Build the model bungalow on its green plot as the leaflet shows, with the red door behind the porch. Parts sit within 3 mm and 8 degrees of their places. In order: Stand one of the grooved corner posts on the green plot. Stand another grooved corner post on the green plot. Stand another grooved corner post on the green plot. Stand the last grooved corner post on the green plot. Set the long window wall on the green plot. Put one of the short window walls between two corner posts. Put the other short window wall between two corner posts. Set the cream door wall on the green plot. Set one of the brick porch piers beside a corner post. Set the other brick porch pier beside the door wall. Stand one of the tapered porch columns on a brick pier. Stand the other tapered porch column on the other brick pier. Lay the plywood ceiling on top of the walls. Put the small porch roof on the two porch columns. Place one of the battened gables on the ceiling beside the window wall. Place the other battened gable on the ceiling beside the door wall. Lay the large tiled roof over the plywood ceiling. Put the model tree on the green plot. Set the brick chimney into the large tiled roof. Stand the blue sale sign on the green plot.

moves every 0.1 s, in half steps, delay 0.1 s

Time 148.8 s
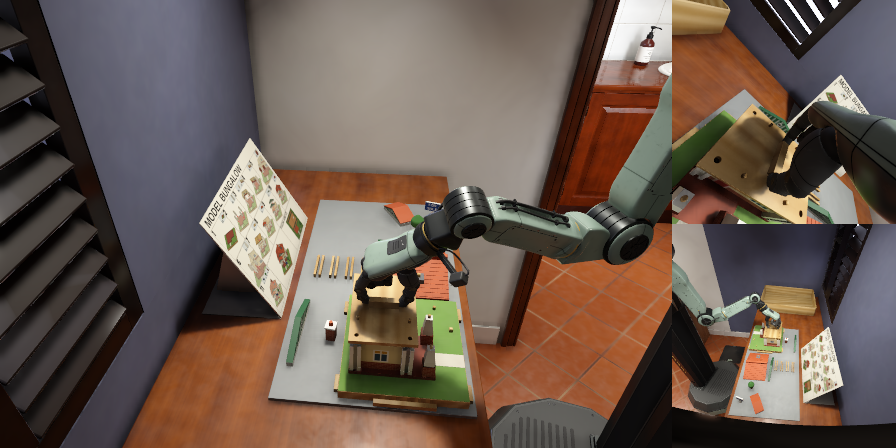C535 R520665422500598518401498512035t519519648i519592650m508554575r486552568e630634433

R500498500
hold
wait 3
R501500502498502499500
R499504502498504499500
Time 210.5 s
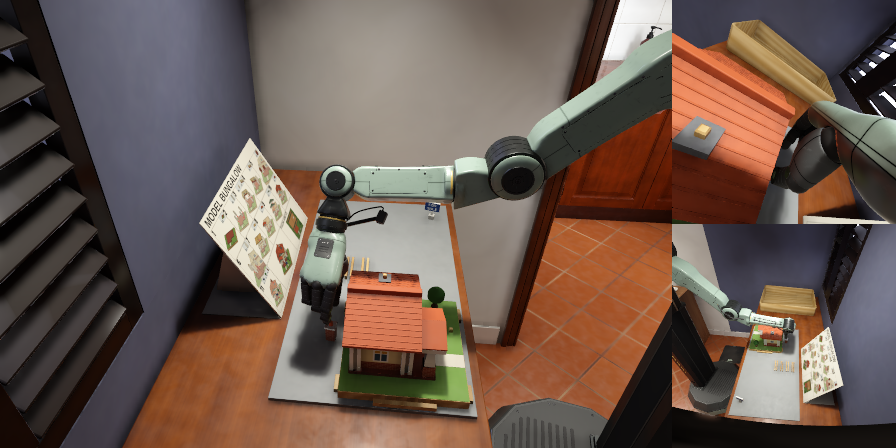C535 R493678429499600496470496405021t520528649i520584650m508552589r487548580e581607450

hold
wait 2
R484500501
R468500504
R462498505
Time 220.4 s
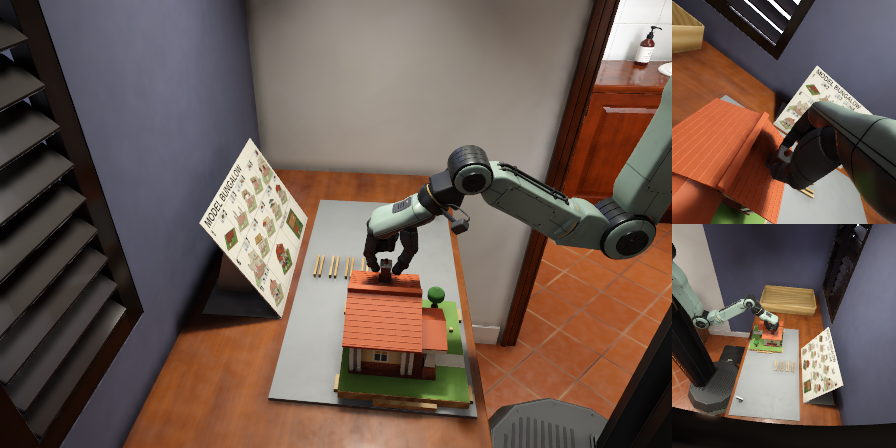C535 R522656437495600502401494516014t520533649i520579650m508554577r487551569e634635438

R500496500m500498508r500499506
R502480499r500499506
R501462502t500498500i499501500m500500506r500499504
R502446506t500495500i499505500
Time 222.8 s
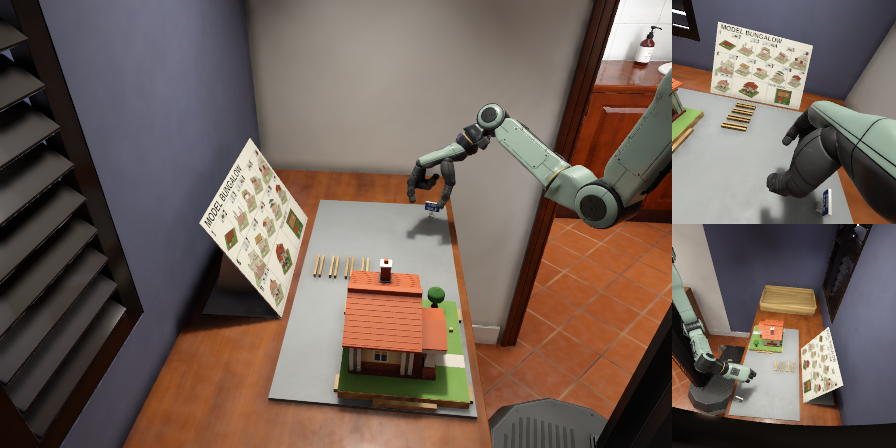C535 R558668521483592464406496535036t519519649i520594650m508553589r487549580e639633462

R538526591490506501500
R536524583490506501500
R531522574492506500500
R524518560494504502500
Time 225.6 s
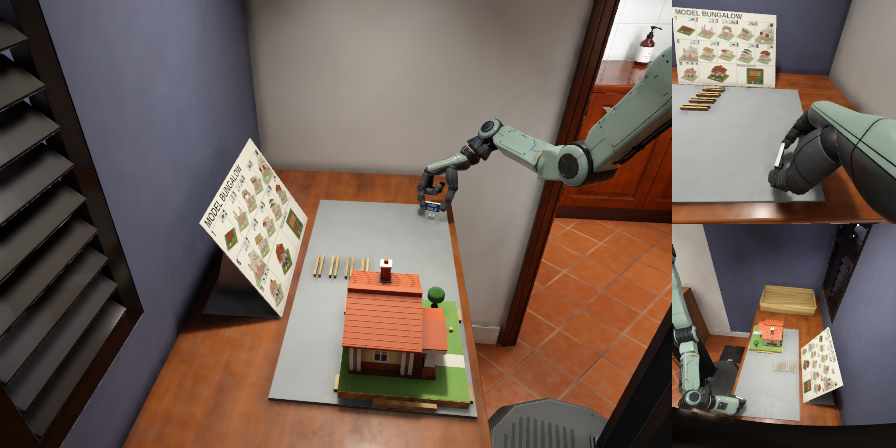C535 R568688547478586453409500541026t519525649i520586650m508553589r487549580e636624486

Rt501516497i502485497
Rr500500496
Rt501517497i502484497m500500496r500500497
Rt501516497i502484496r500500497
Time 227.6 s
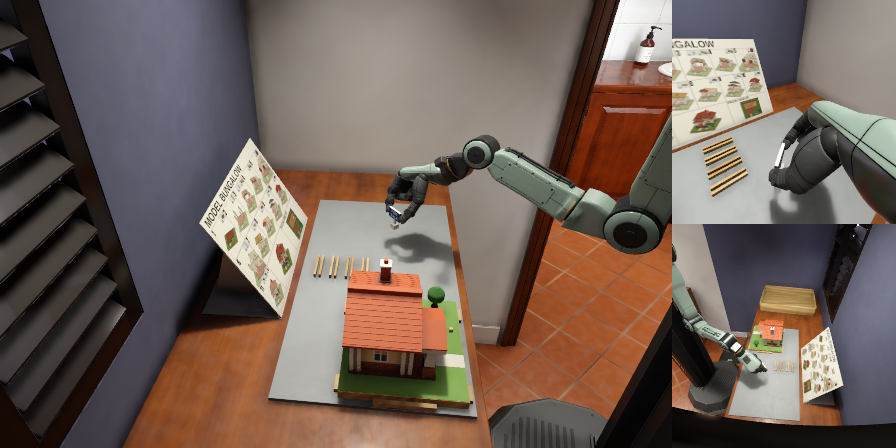C535 R535668504455586476452499588023t519526649i520584650m508554576r487551568e646636443

R515488406500524500500
R525490409498522501500
R528490414498520501500
R530492420498518501500
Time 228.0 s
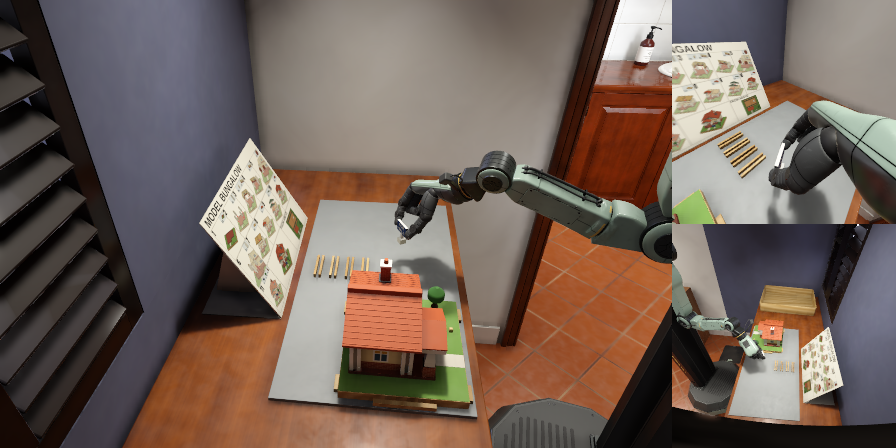C535 R539665484451586486470498595023t519526649i520584650m508554576r487551568e658636436

R529492422498518501500
R527494423498518499500
R527494425498516499500
R525494425499516498500
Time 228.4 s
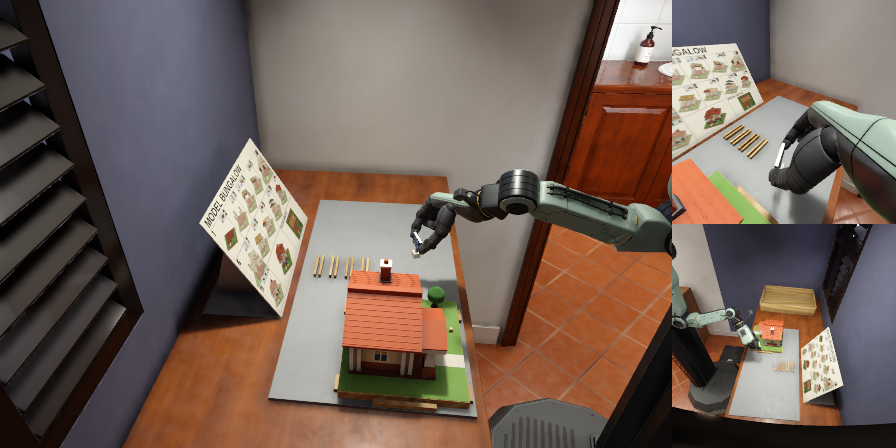C535 R545662466449585493484498599023t519526649i520584650m508554576r487551568e666635438

R525494425499516498500
R525496425498516499500
R527500423497518497500
R526504421497518497500
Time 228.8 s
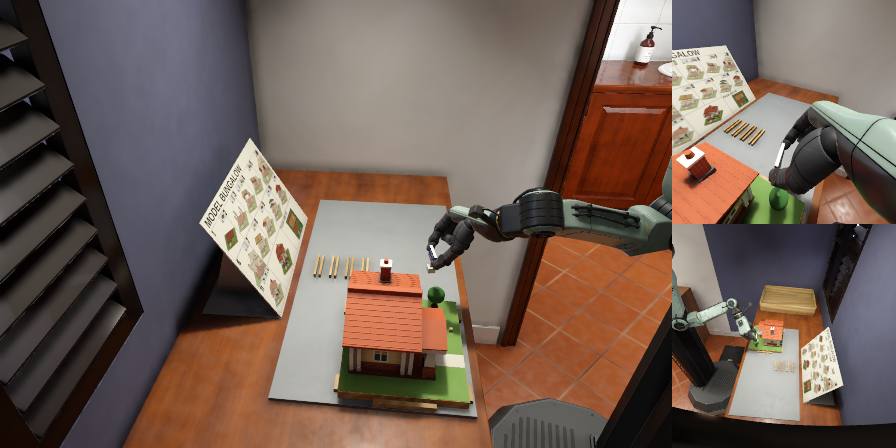C535 R551660450447585501497497600023t519526649i520584650m508554576r487551568e666635443

R526522419497518497500
R529546418499518496500
R525560430499516496500
R518564449497510497500
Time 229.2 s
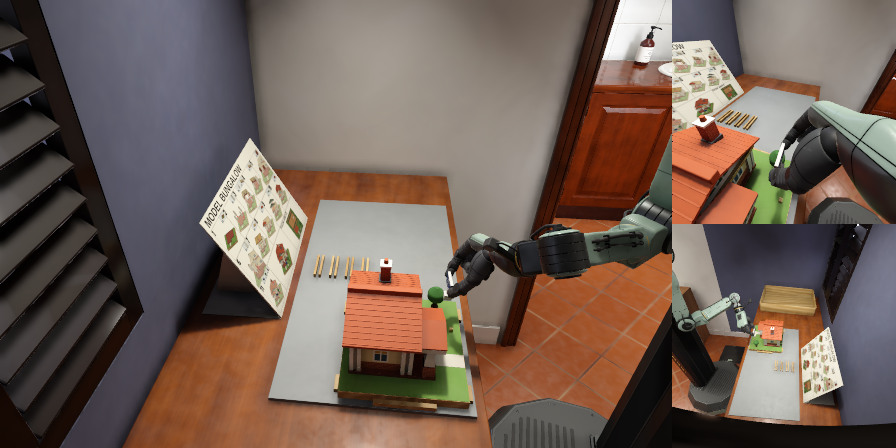C535 R557666433448585509512497599023t519526649i520584650m508554576r487551568e659636443

R510556470497506497500
R503546489
R499530498
R501512502
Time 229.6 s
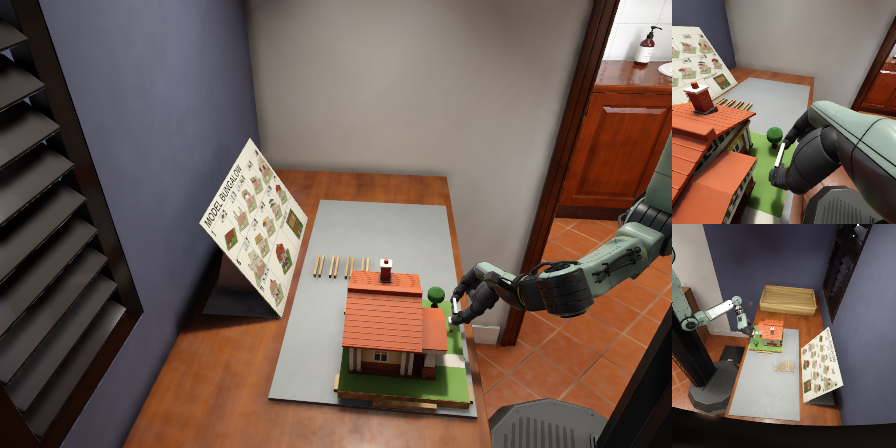C535 R559677427449585510516498599023t519526649i520584650m508554576r487551568e656636442

hold
hold
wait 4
R502502499
R502504501501498502500
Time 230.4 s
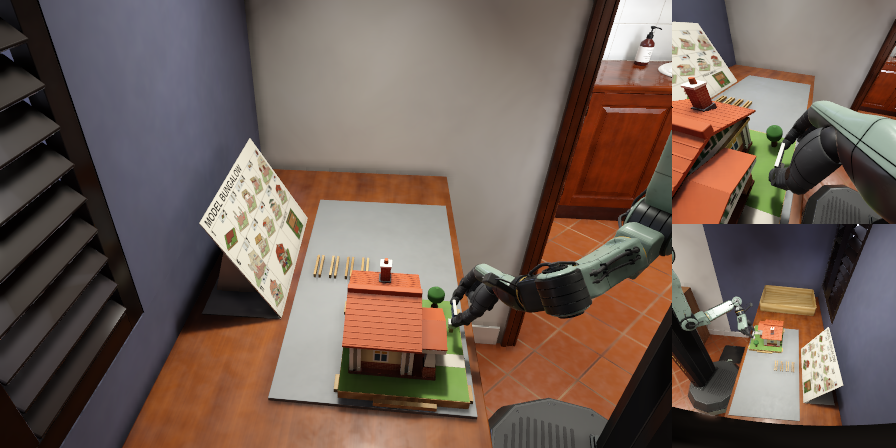C535 R559678427449586510516498599023t519526649i520584650m508554576r487551568e656636442

R501508502
R500510500
R500510500
R500510500
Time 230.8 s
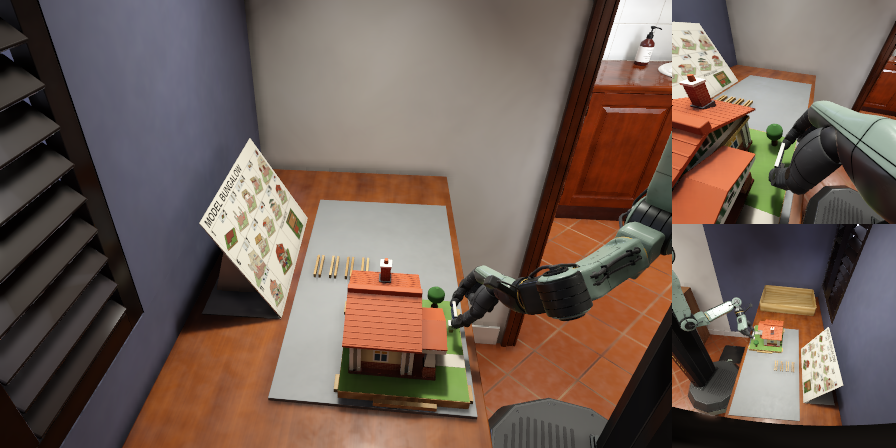C535 R559680428448585509515498599023t519526649i520584650m508554576r487551568e657636442

R500510500
R500510500
R500510500
R500510500
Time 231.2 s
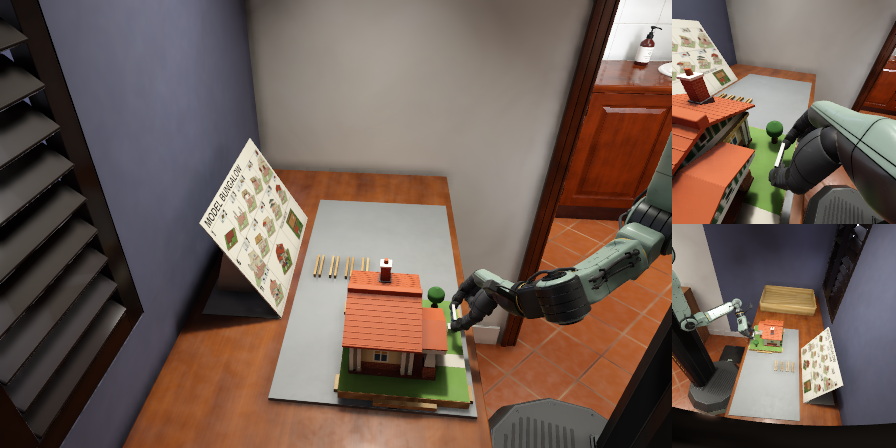C535 R559682427448585509515498599023t519526649i520584650m508554576r487551568e657636442

hold
hold
R500500500
hold
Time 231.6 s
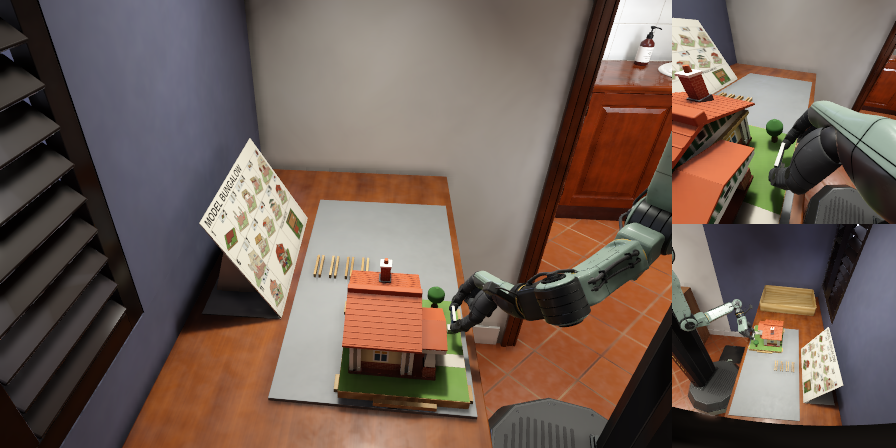C535 R559683428448585509515498599023t520527649i520584650m508554576r487551568e657636443

hold
hold
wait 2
R498498501t500508499i501492499
Rt499500500i500499500
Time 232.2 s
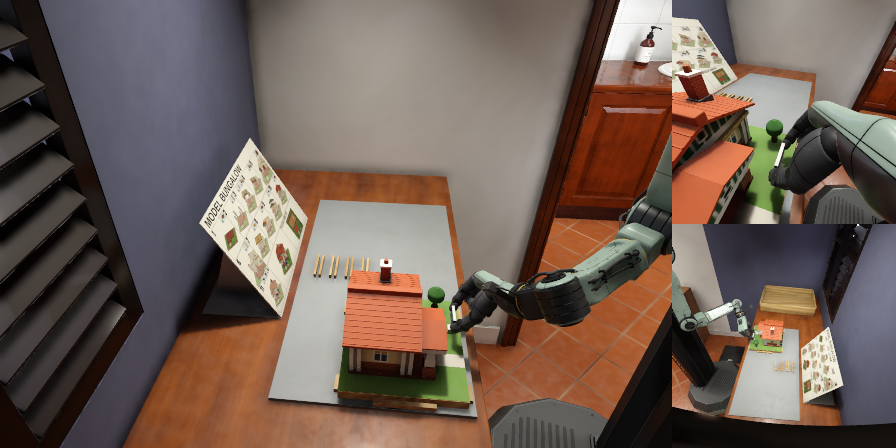C535 R559683428448585509515498599023t520526649i520584650m508554576r487551568e657636443

R500498500t500499500i500501500
hold
Rt501500500i500501500
Rt500499500i500501500
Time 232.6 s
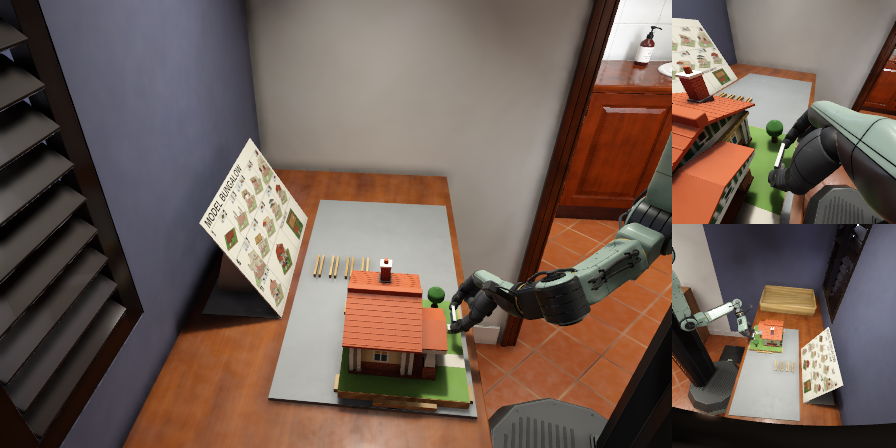C535 R559682428448585509515498599026t519524649i520586650m508554576r487551568e657636442

Rt500495500i500505500m500500501r500500501
Rt500492500i500508500m500499506r500498506
Rt500495500m500498509r500497508
Ri500503500m500498509r500497508
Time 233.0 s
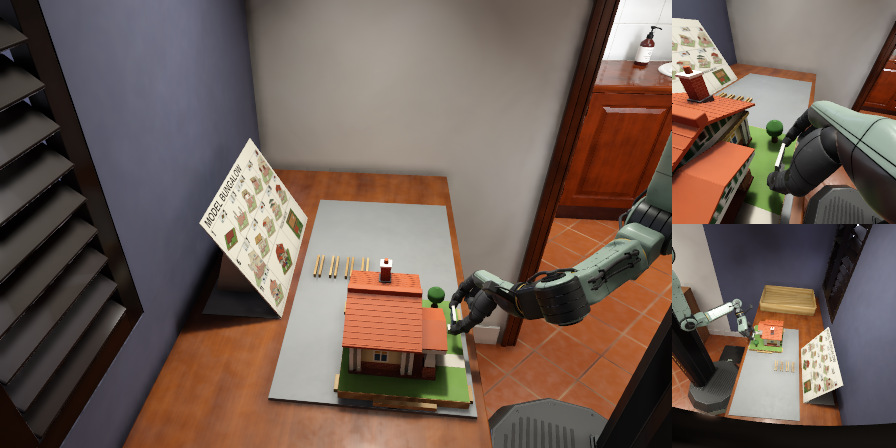C535 R559682428448585509515498599035t519519649i520592650m508553579r487550571e657636443

R500496500m499500507r500499506
R500480500m499501505r500500504
R499460502500498500500i500501500
R491446513499490498500t500496500i500505500
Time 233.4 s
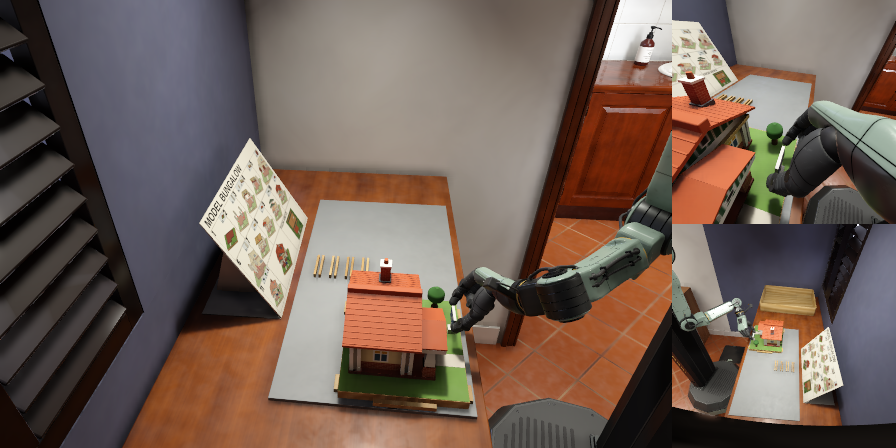C535 R559679428448585509514498599036t519518649i520594650m508553588r487548579e657636443

R483440526500480494500t500493500i500508500r500500501
R477446536502472491500t500490500i500510500
R473460542502468491500t500489500i500511500
R471478542502466491500t500488500i500511500
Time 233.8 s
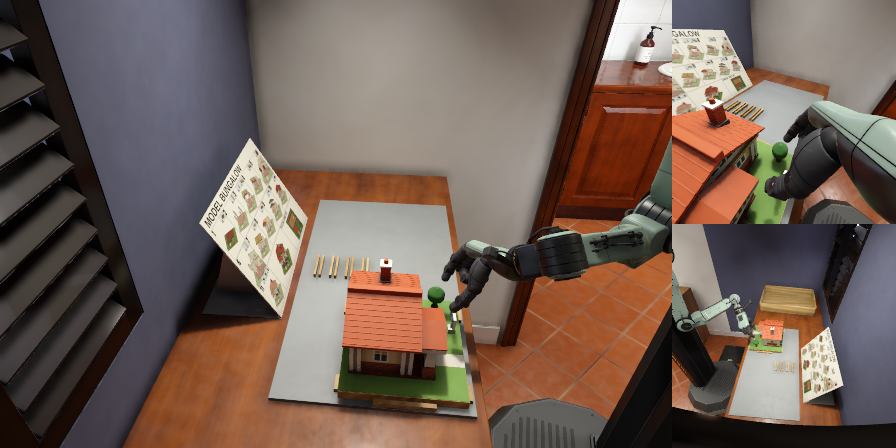C535 R555667433453588500497498600048t519510649i520603650m508553589r487548580e660636444

R471488542503466491500t500488500i500511500
R473492542504466493500t500488500i500511500
R473494542504466493500t500489499i500510499
R471492542504466493500t500490498i500509498
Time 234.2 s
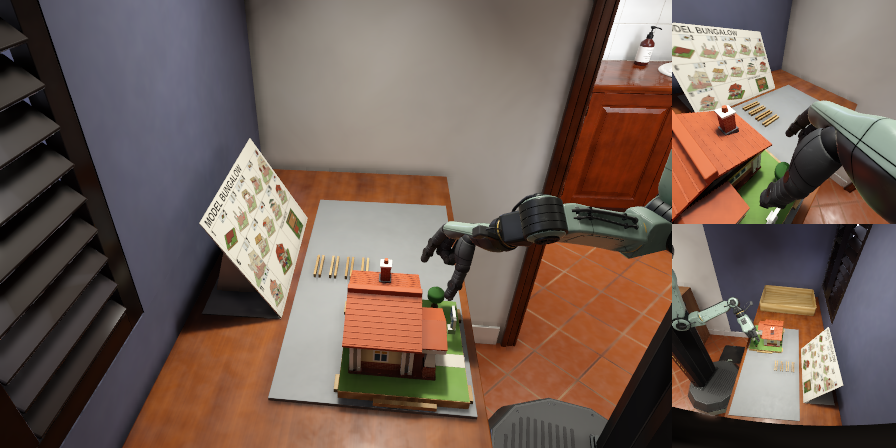C535 R549665442461592490471498596072t519495649i519618650m508553589r487548580e665635443

R470492540503466491500
R470494540503466491500
R470498540506466492500
R472502540506466494500
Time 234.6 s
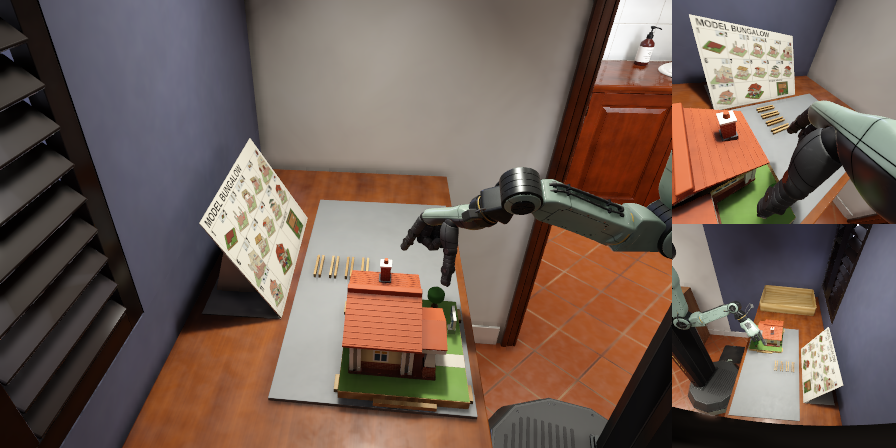C535 R543663451472594483446499584083t519487647i519625648m508553589r487548580e662636439

R477506540506468494500
R489510539508468493500
R502512535509466495500
R512512532510466497500
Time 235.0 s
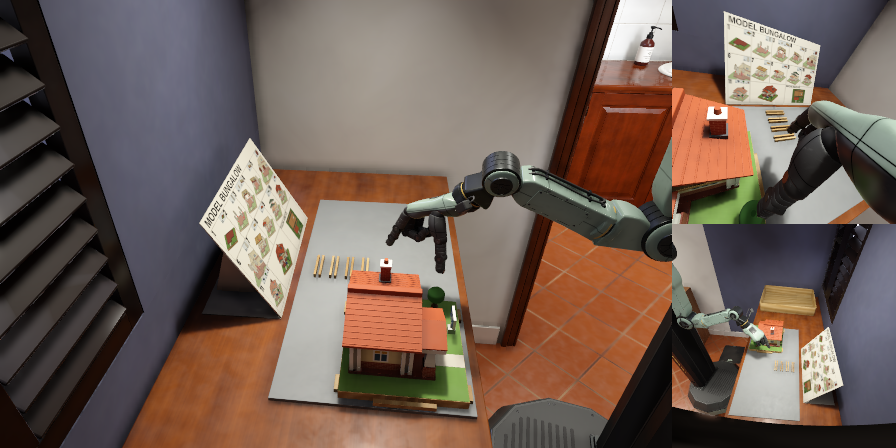C535 R540665460482597482426499567083t519487647i519625648m508553589r487548580e657636438

R516512533511466497500
R518514532511466497500
R518514530510468497500
R518514530510468497500
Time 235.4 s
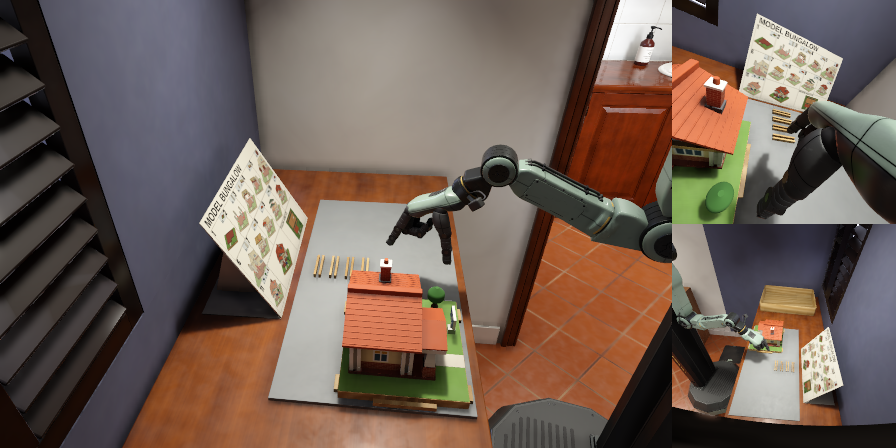C535 R544668467489598486411496545083t519487647i519625648m508553589r487548580e657636437

R518514530511466497500
R518512530511466495500
R518512530511466495500
R518514532511466495500
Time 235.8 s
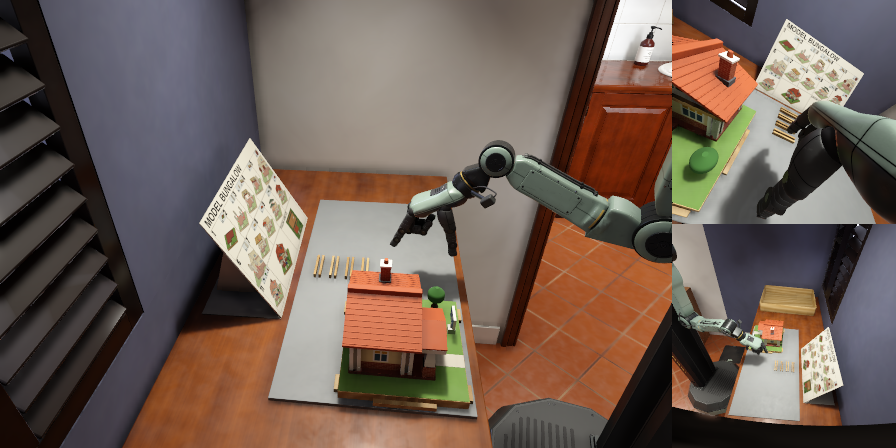C535 R548671474494599492402496520083t519487647i519625648m508553589r487548580e655636437

R518514530509466495500
R518512530509468495500
R515512529510470497500
R509508516506482498500
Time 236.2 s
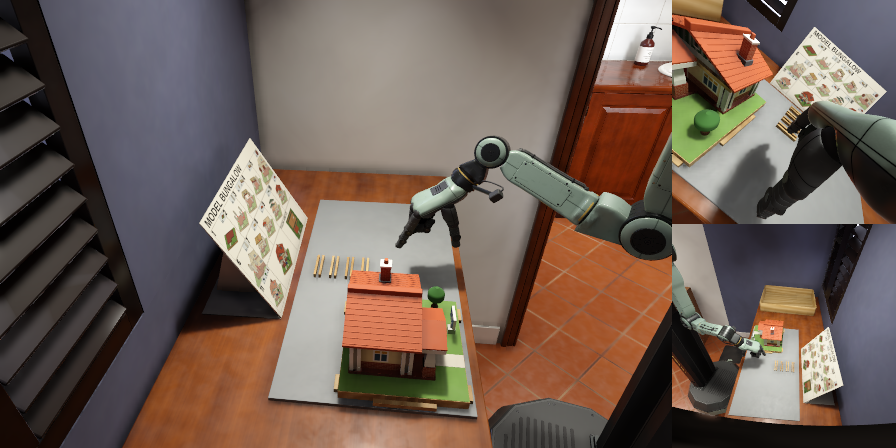C535 R552674481499600498400499495083t519487647i519625648m508553589r487548580e651636439

R504502505
hold
hold
hold
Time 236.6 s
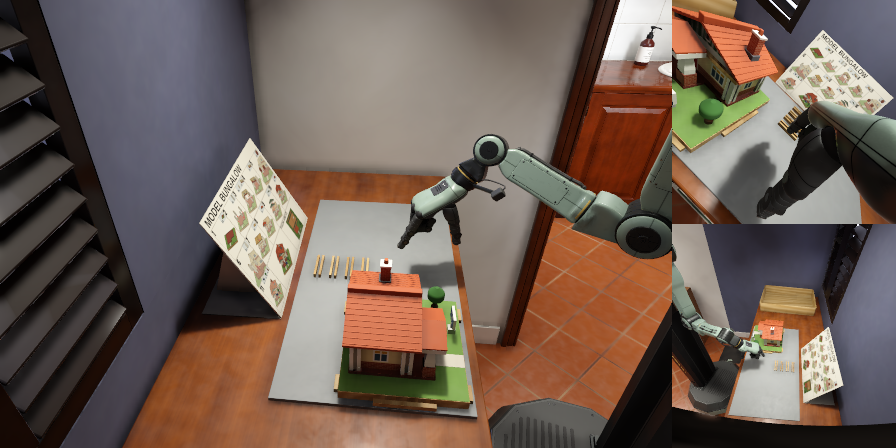C535 R553675482499600500401499490083t519487647i519625648m508553589r487548580e650636440

hold
hold
hold
hold
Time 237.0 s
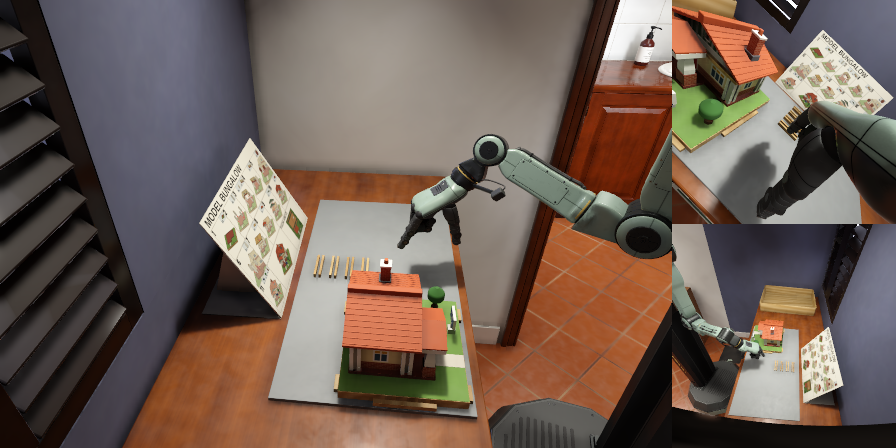C535 R553675482499600500401499490083t519487647i519625648m508553589r487548580e650636440

hold
hold
hold
hold
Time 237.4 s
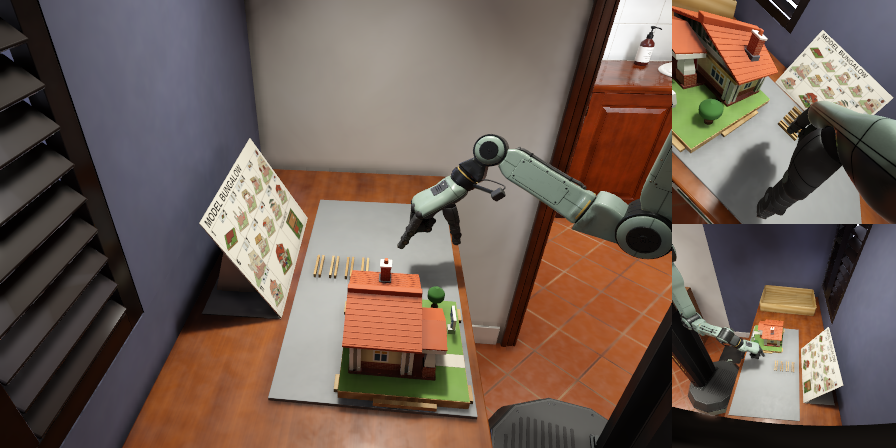C535 R553675482499600500401499490083t519487647i519625648m508553589r487548580e650636440

done
